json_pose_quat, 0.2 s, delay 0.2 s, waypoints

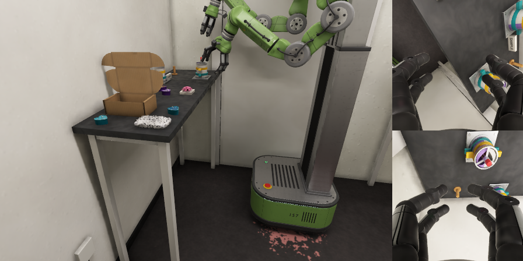R 569 -220 1052, 34 2 -94, 1 100 2, 29, tips 18 -22 146, 18 23 146, -18 22 146, -18 -22 146. L 481 61 914, 49 -16 -86, 74 -44 50, 85, tips 18 51 147, 18 -51 147, -18 -50 147, -18 50 147. Base. Camera 274 1233 1115, 22 -87 -43, -97 -24 -3
{"right": {"position": [0.569, -0.220, 1.052], "rotation": [0.172, 0.005, 0.985, 0.009], "gripper": 0.029, "thumb": [0.018, -0.022, 0.146], "index": [0.018, 0.023, 0.146], "middle": [-0.018, 0.022, 0.146], "ring": [-0.018, -0.022, 0.146]}, "left": {"position": [0.481, 0.061, 0.914], "rotation": [0.201, 0.830, 0.490, 0.174], "gripper": 0.085, "thumb": [0.018, 0.051, 0.147], "index": [0.018, -0.051, 0.147], "middle": [-0.018, -0.050, 0.147], "ring": [-0.018, 0.050, 0.147]}, "base": [0.000, 0.000, 0.000]}

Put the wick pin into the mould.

{"done": true}
